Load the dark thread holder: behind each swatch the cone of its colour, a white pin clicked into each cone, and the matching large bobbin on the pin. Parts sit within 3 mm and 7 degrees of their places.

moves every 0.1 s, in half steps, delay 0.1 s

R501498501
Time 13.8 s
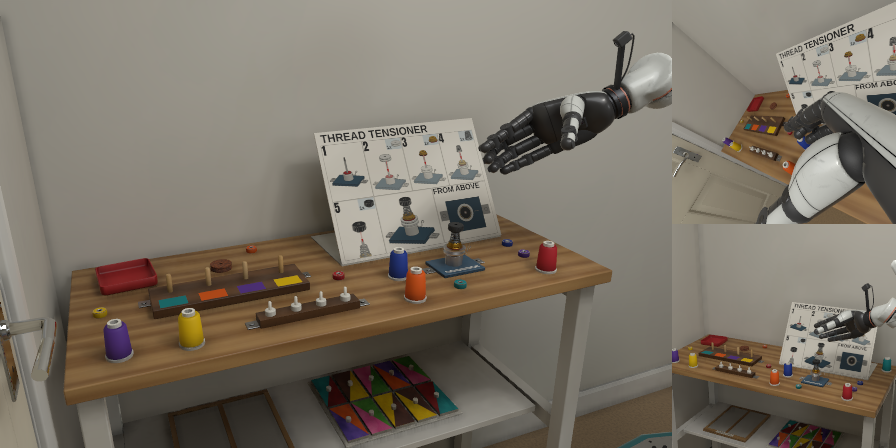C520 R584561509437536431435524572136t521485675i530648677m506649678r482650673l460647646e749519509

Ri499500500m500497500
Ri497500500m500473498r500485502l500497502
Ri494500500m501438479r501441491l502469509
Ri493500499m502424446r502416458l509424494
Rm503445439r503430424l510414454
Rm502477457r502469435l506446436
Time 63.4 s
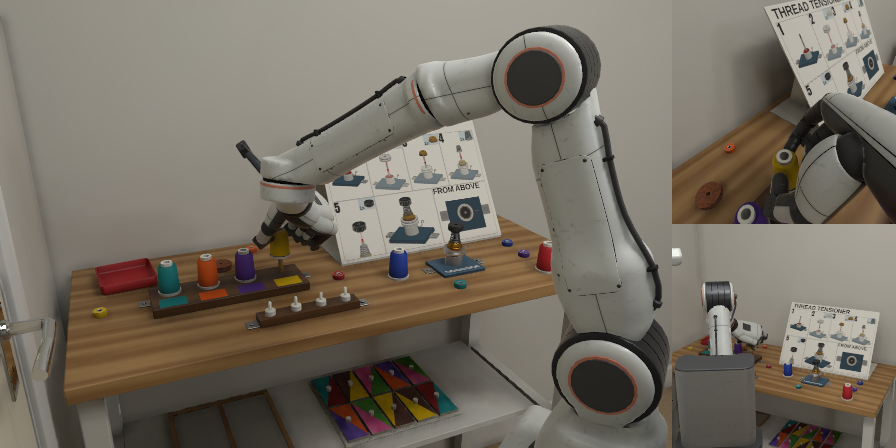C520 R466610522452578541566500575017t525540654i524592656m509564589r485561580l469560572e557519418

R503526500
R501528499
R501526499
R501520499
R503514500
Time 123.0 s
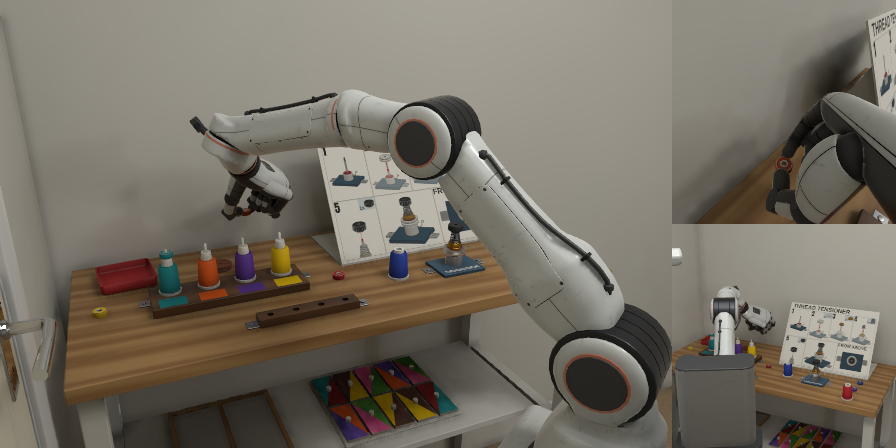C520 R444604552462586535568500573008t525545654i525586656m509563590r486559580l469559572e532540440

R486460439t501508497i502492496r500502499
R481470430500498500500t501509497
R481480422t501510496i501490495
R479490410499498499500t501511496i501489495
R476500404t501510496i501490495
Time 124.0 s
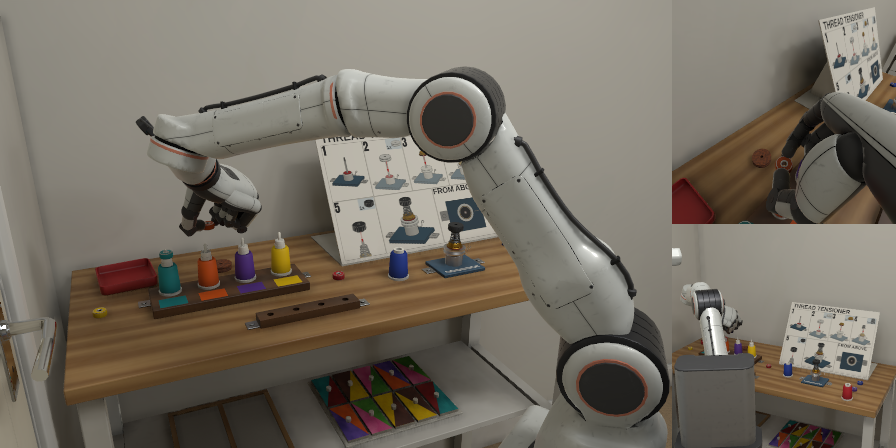C520 R433602508462586535567499574008t524546654i525586656m509564589r486561579l469559572e534530421

R499520490
R501508499
Rt501507497i501492496
Rt501504499i501495498
hold
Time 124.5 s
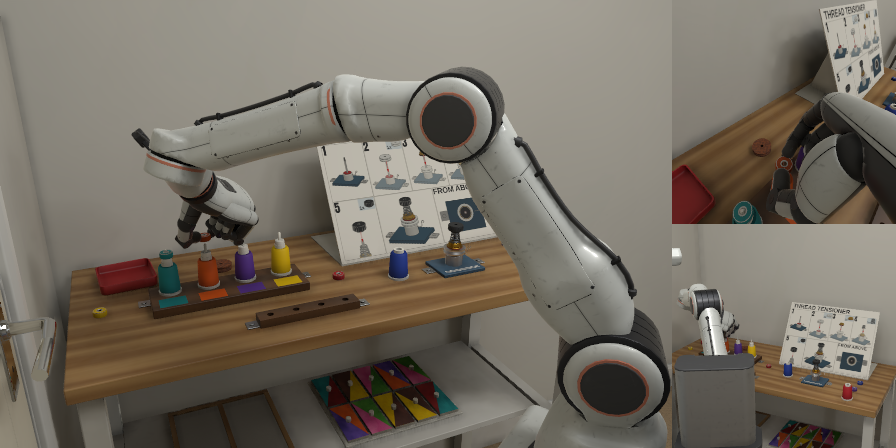C520 R433604508462586534566500575008t524546654i525586656m509564589r486561579l469559572e534530421

hold
hold
R504498502
hold
hold
hold
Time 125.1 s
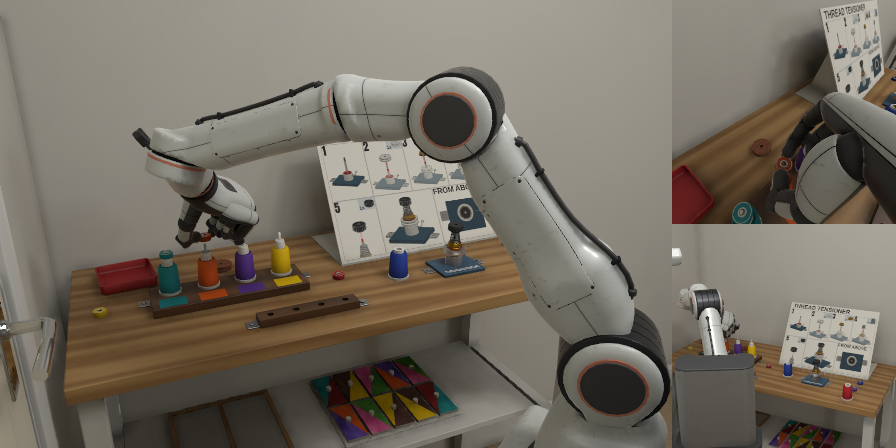C520 R433604508462586534566500575009t525545655i525586657m509564589r486561579l469559572e534530421

R503502497
R503504497
R501510499
R503514500
R503518500
R503516500
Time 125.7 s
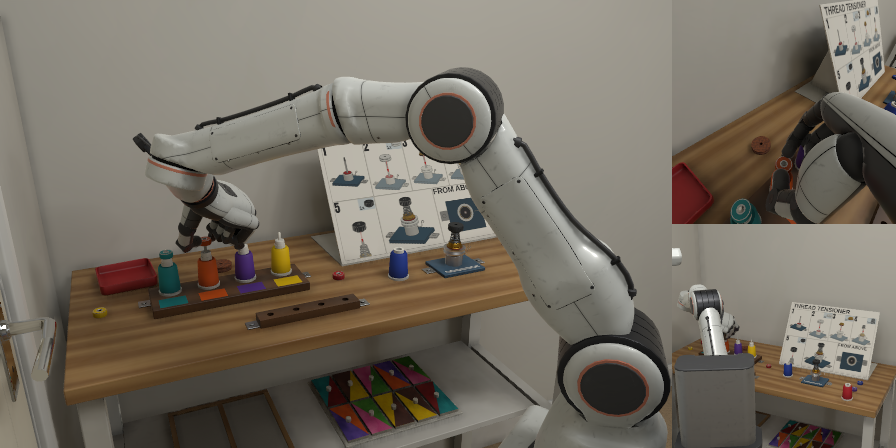C520 R433607507462586534566500575009t525545655i525586657m509564589r486561579l469559572e533530421

R503514500
R503510500
hold
R503500500
hold
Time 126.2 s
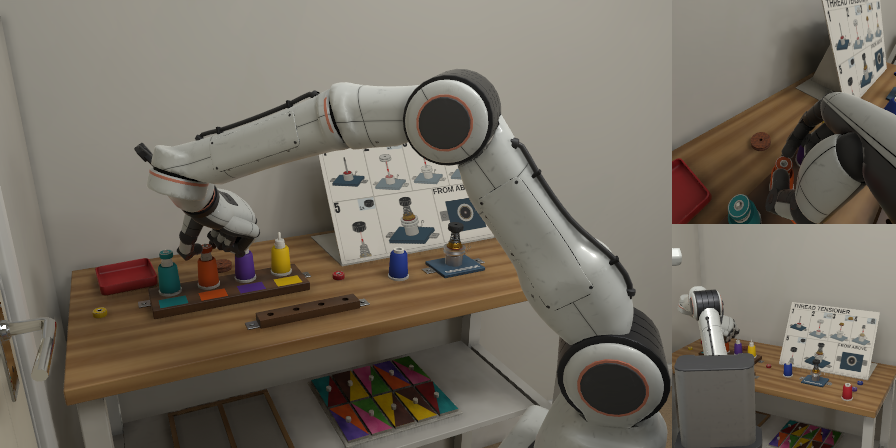C520 R433610507461586534566500575009t525545655i525586657m509564589r486561579l469559572e533531421

hold
Rt500504498i501496498
Rt500501500i500499500
Rt500499500i500501500
Rt500499500i500501500
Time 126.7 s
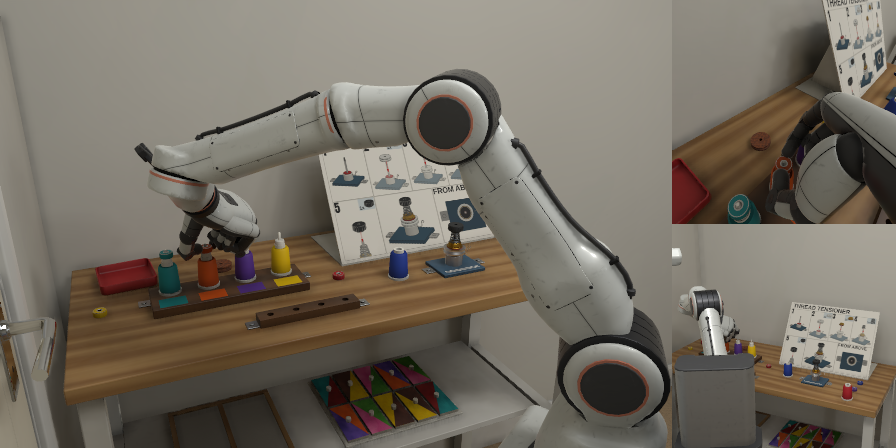C520 R433610507461586534566500575009t525545655i525586657m509564589r486561579l469559572e533531421

Rt500498500i500502500
Rt500497500i500502500
Rt500497500i499503500
Rt500498500m500499503r500499502l500499502
Rt500501500m500499508l500500504
Rt500501500m500499508r500497508l500499505
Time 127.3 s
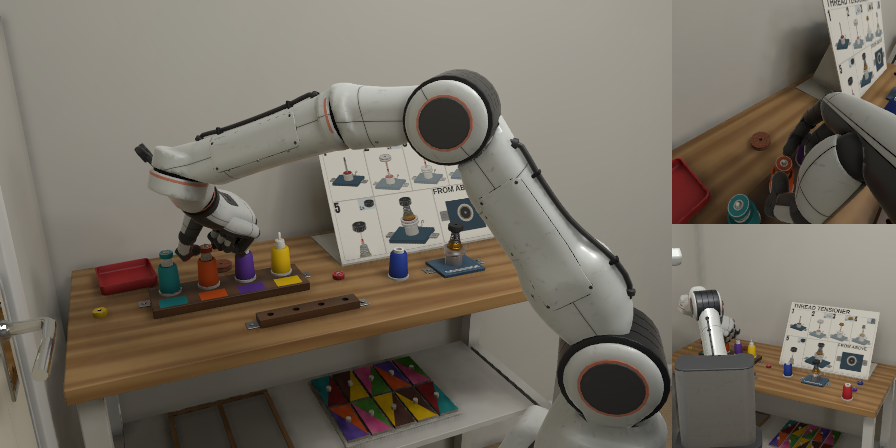C520 R433610507462586534566500575015t525541655i524590657m509563592r486560581l468559574e533531421

R503494500i500501500m500500509r500498506l501497508
R503480500m500500508r500499504
R506468500m500499507r500500503l501499503
R520466503m500500503r500500503l501500502
R539470510499500499500m500500502l501500502
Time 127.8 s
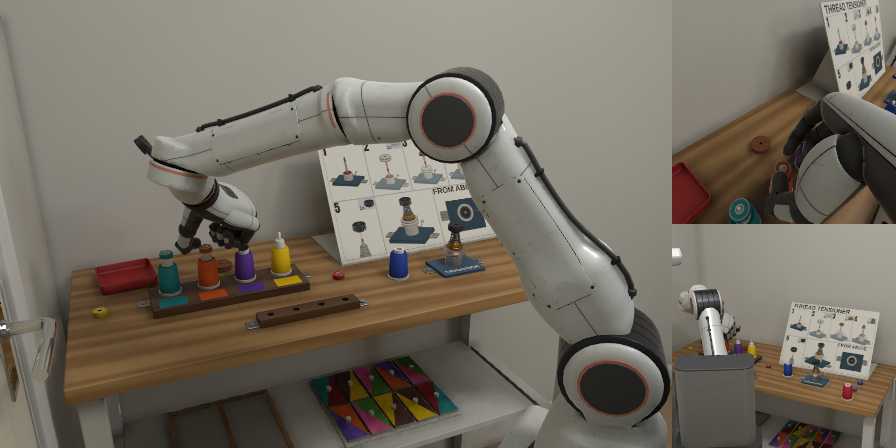C520 R436604508462586534566500575014t525542655i524592657m509562604r486558589l469556582e535529421

R567476516r500500503
R587482520499500499500r500500503l501499502
R600488522
R601492523499500499500r500499502
R601496523499500496500
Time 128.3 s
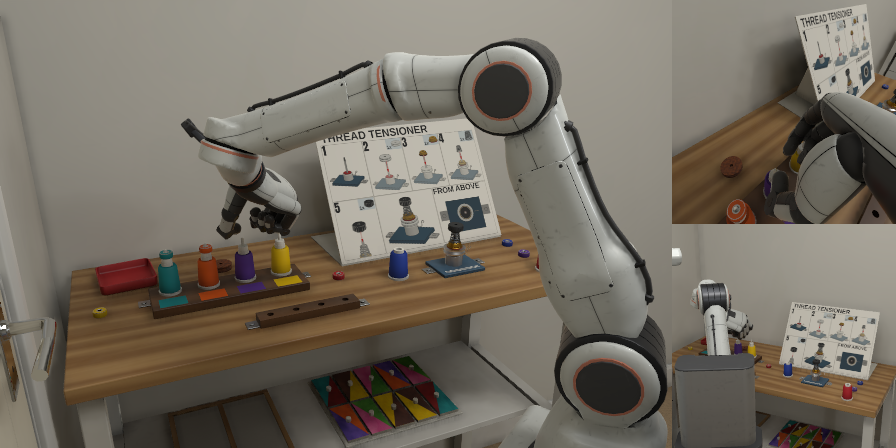C520 R457601513462586533566500576014t525542655i524592657m509562605r486558593l470555585e552520418

R602496525
R604496523497502497500
R604496523497502497500
R601498523499502496500
R604498523497502494500
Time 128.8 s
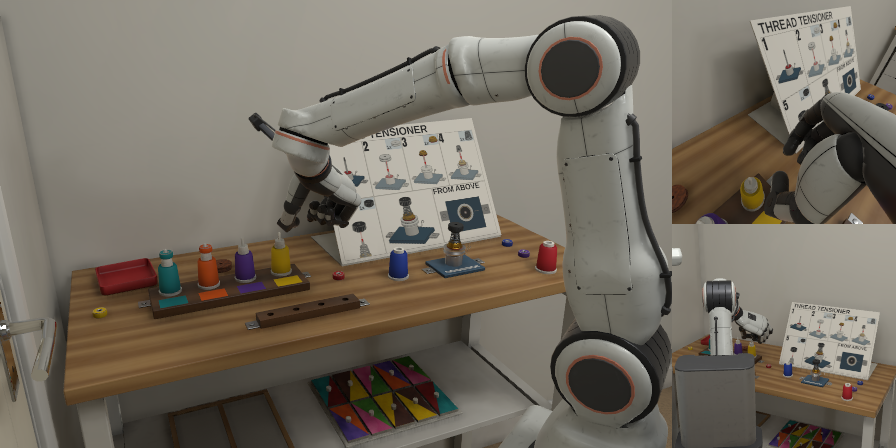C520 R485601520464588531566500576014t525542655i524592657m509562605r486557593l470555585e569515412

R600498522
R601498523499500496500
R600498524499500496500
R600498524499502496500
R601498523497502494500
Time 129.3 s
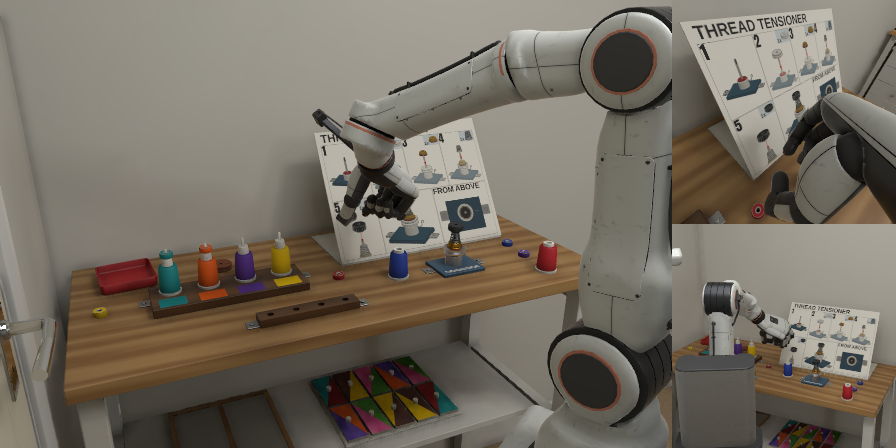C520 R513601527466590529565500576014t525542655i524592657m509562605r486557593l470555585e580514404

R601498523
R601496523499502496500
R604498523497502494500
R600498524
R598498523499502496500
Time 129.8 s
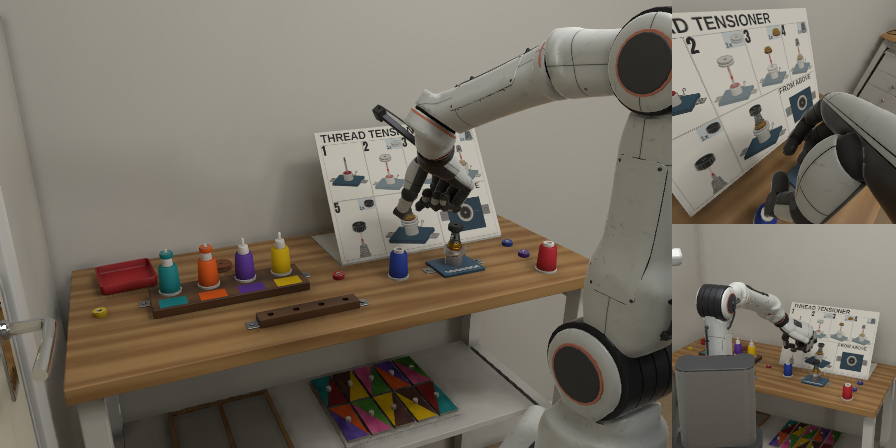C520 R541601534468591526565501576014t525542655i524592657m509562605r486557593l470555585e583514398

R601498523499502496500
R602498525499500496500
R600500524499500496500
R601500523500502494500
R600506522500502494500
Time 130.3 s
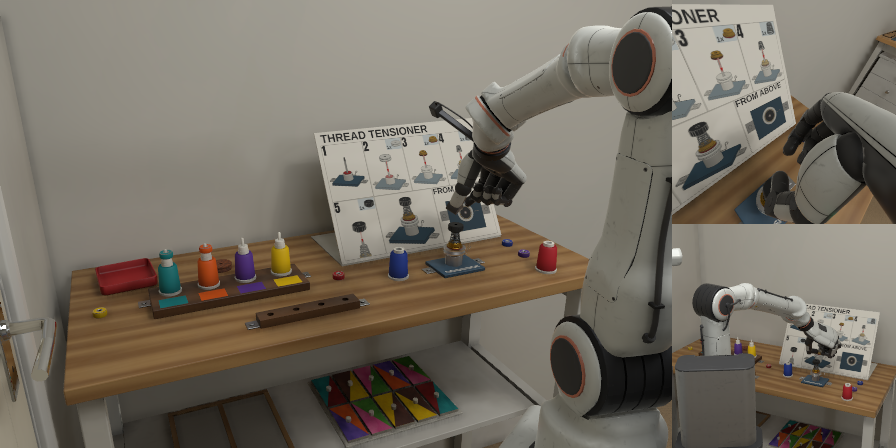C520 R569601540471593524564501577014t525542655i524592657m509562605r486557593l470555585e582514397

R594512521499502496500
R586520521499502496500
R579526520
R567534516500502497500
R559540513500502497500
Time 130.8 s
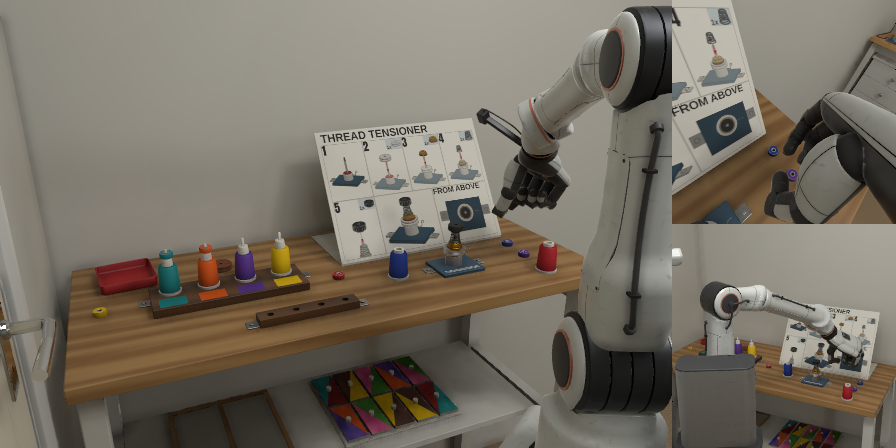C520 R593608546472593522564501576014t525542655i524592657m509562605r486557593l470555585e582514406

R545548510500502497500
R536556510500502497500
R525564506
R516564502500500497500
R506552500
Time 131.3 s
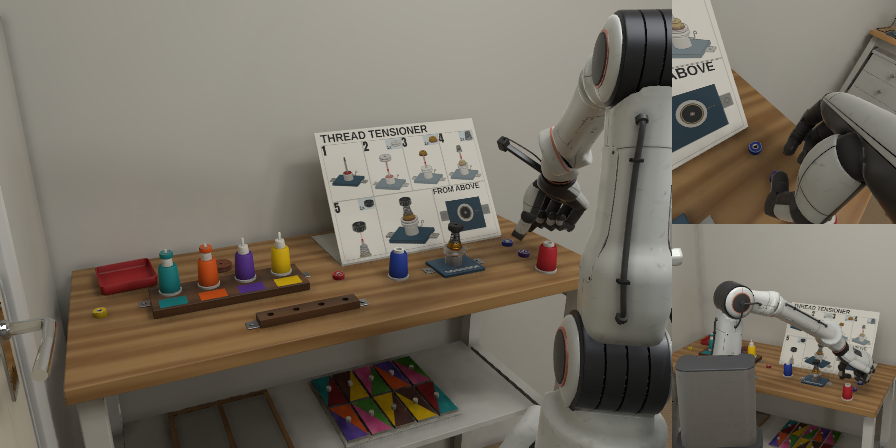C520 R601624548474594521564500577014t525542655i524592657m509562605r486557593l470555585e584515415

R500536500
R500518500
hold
hold
hold
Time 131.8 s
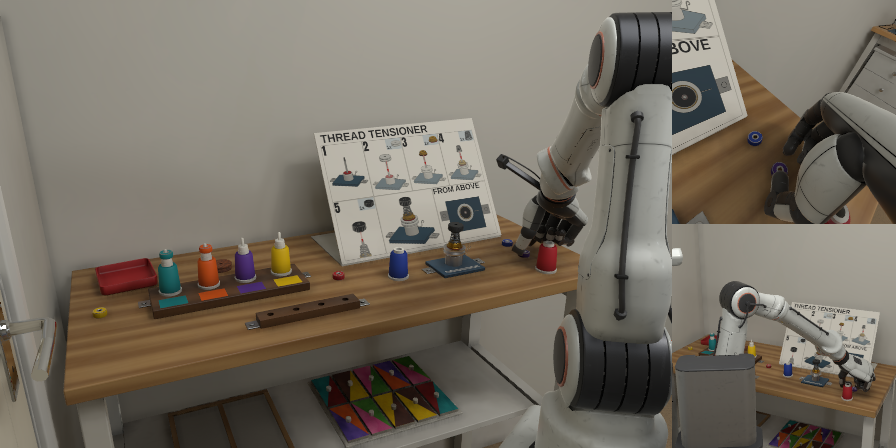C520 R601628548474594522565500576014t525542655i524592657m509562605r486557593l470555585e584516418

R499500499
R499502499
R499512499
R496520498
R497522497
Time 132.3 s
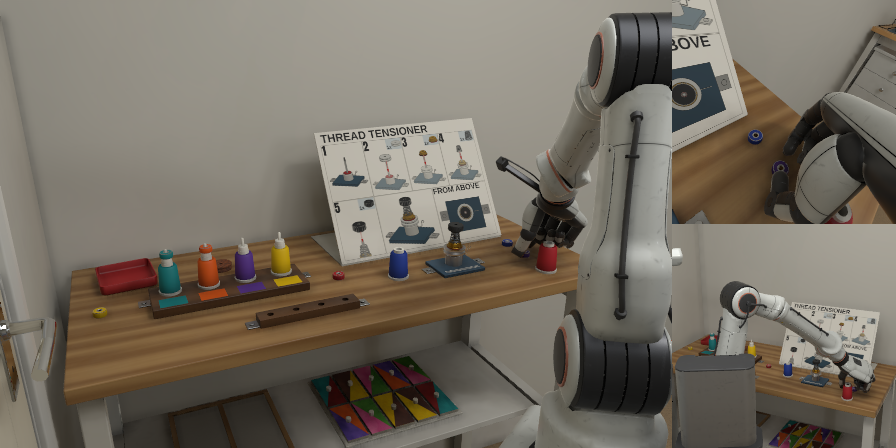C520 R600631548474594522565500576014t525542655i524592657m509562605r486557593l470555585e584516419

R499516499
hold
R499502499t500499500
Rt500502500i500497500
Rt500505500i501495500
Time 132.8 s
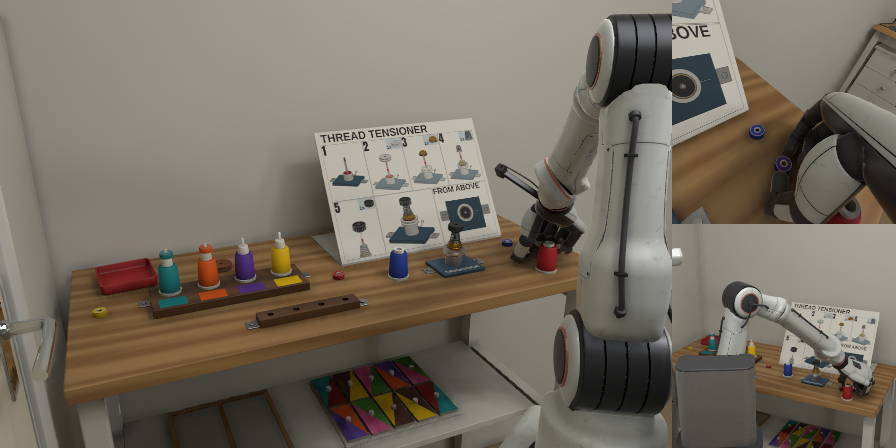C520 R601632548474594522565500576013t525542654i525591656m509562605r486557593l470555585e585516421

hold
Ri500495500
Rt500501499i500497499l500500499
Rt500508496i501491495m500500496r500501497l500501497
Rt501514493i503486492r500500496l501500496
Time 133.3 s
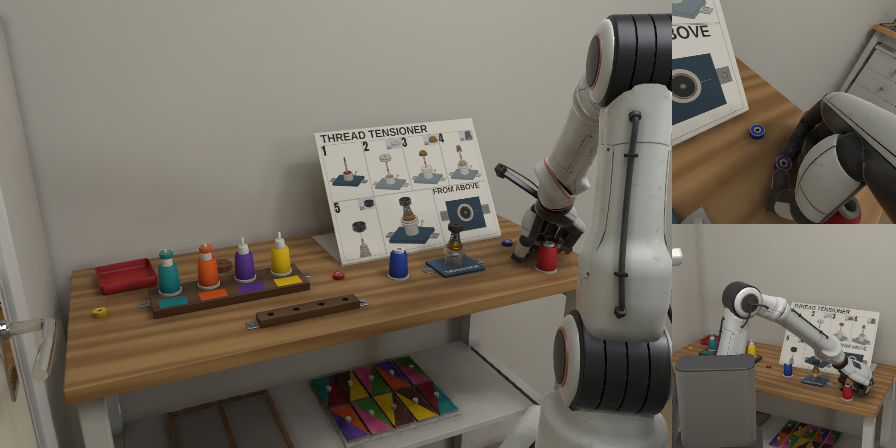C520 R600632548474594522565500576008t525545654i525587656m509562604r486557593l470555584e585516421

Rt501514494m500500495r500500496l501501496
R500496500t501510497i502490496m500500495r500500496l501501496
R500486500t500506499i501493498r500500496l501501496
R499470499m500500496r500501496
R494448497t500506498m500500496r500501496l500501497
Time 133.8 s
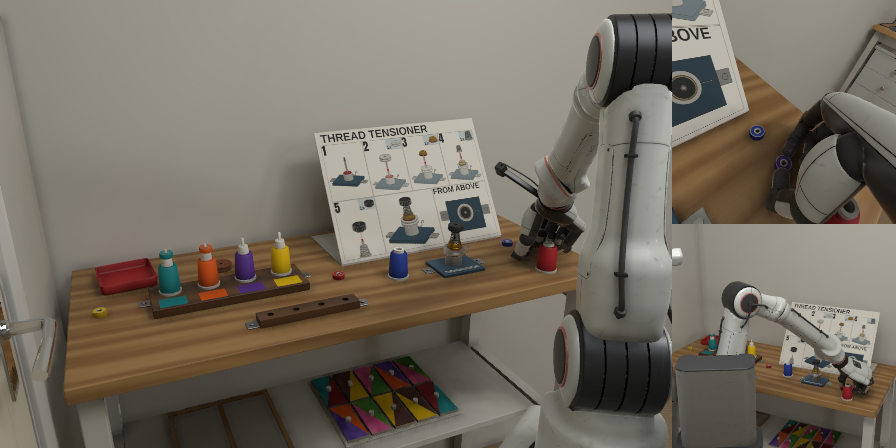C520 R600630548474594522565500576007t525546654i525586656m509562597r486557586l470557577e584516419

R490432495m500500496r499501496l500501497
R482426495t501507497m500500496r499501496l500501497
R473428495t501508497i501492497m500501496l500501497
R463430493t501509496i501491496r500502498
R455438490500498500500t501511496i502490496m500501498r500502498l500501498
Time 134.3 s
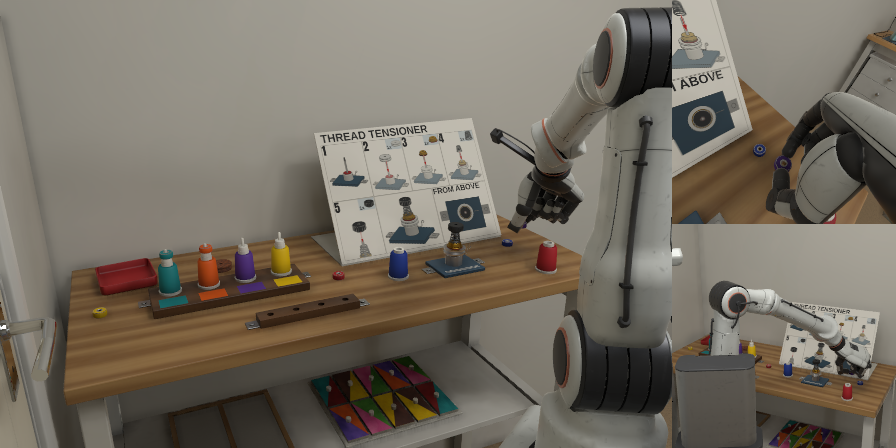C520 R595611547475594522565499576008t525546654i525586656m509563590r486559581l469559573e582514408

R444448487t501512495i502489495l500501499
R435456487499498501500t501513494i502488494r499502499
R428464485499496501500t501512495
R420470482
R410480480
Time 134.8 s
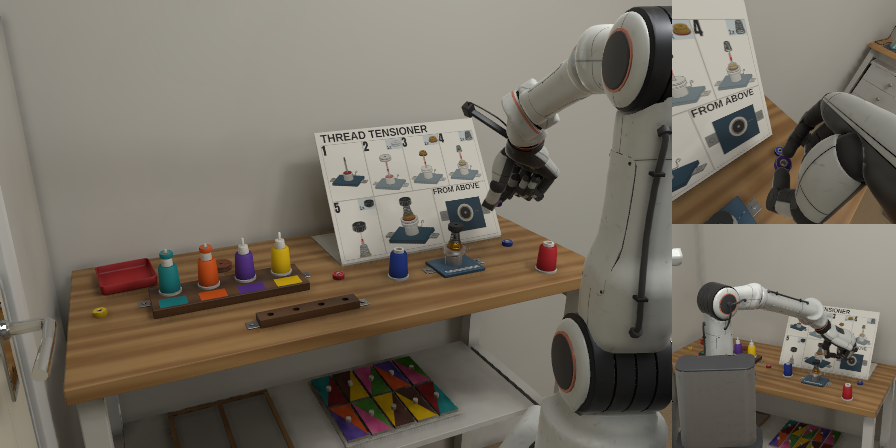C520 R577599543475594522564499577007t525546654i525586656m509564589r485561580l469560572e581514400

R404488480499498501500
R397494478
R396498477499496501500
R392500478
R392500478497496503500
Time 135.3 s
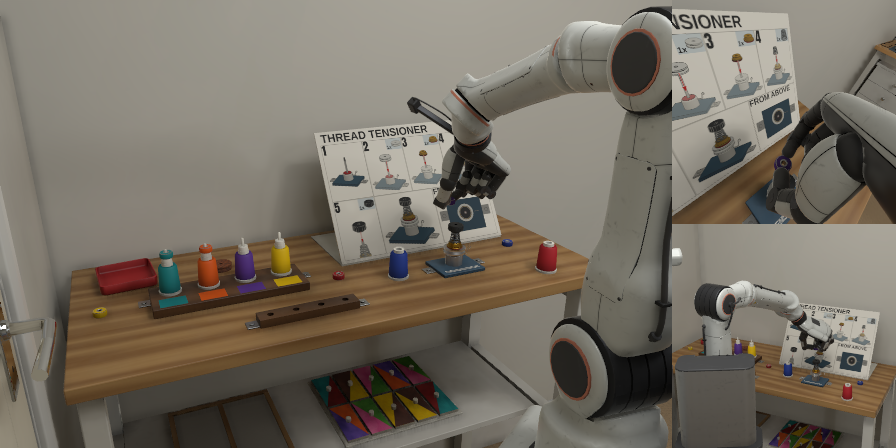C520 R547597536475594522563499578007t525546654i525586656m509564589r485561580l469560572e582514399

R393500477497496503500
R392502475499496501500
R395502478499496501500
R390502477
R392500478498496504500
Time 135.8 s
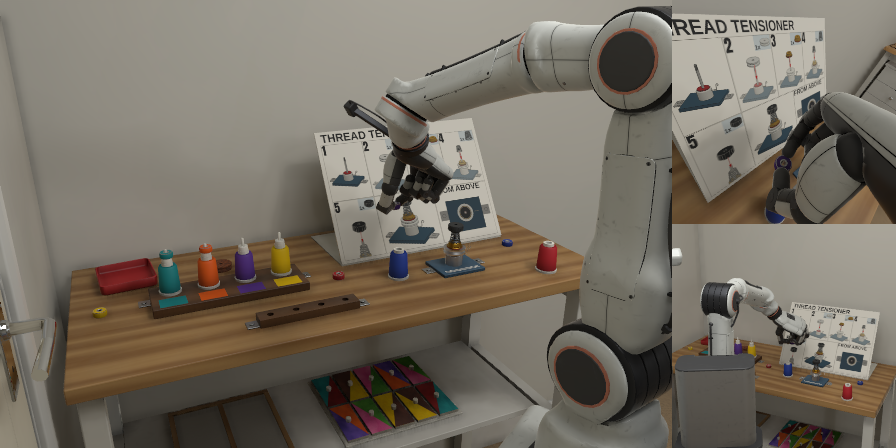C520 R517597530474594521561499579007t525546654i525586656m509564589r485561580l469560572e579514406

R396500477
R396502477499496501500
R393502477499496501500
R395500478499496501500
R396500477
